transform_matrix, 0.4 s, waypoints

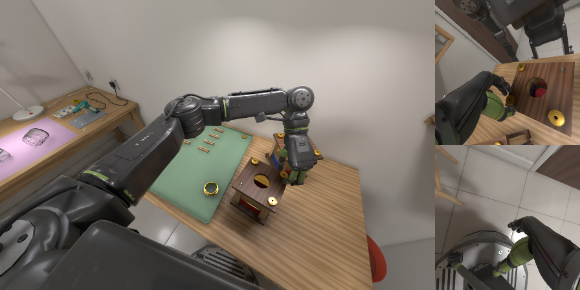R -63 -312 445, 37 52 -77, -37 -67 -64, 96, tips 15 -12 123, 21 106 124, 4 106 125, -13 107 122, -28 104 102. L 390 -99 1022, 0 0 -100, 87 49 0, 32, tips 15 -23 124, 24 -70 126, 6 -70 126, -10 -41 62, -22 -40 56. Base. Head 19 48. Camera 95 24 1424, 63 22 -74, 32 -95 0
right matrix: 0.849 -0.375 0.372 -0.063 -0.525 -0.672 0.522 -0.312 0.054 -0.639 -0.767 0.445; gripper: 0.096; thumb: 0.015 -0.012 0.123; index: 0.021 0.106 0.124; middle: 0.004 0.106 0.125; ring: -0.013 0.107 0.122; little: -0.028 0.104 0.102
left matrix: -0.485 0.874 -0.002 0.390 0.874 0.485 0.001 -0.099 0.002 -0.002 -1.000 1.022; gripper: 0.032; thumb: 0.015 -0.023 0.124; index: 0.024 -0.070 0.126; middle: 0.006 -0.070 0.126; ring: -0.010 -0.041 0.062; little: -0.022 -0.040 0.056
base: 0.000 0.000 0.000
head: 0.329 0.837

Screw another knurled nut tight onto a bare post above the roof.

right matrix: 0.849 -0.374 0.373 -0.063 -0.525 -0.673 0.521 -0.312 0.056 -0.638 -0.768 0.445
left matrix: -0.485 0.874 -0.002 0.390 0.874 0.485 0.001 -0.099 0.002 -0.002 -1.000 1.020; middle: 0.006 -0.071 0.126; ring: -0.010 -0.041 0.065; little: -0.021 -0.039 0.059
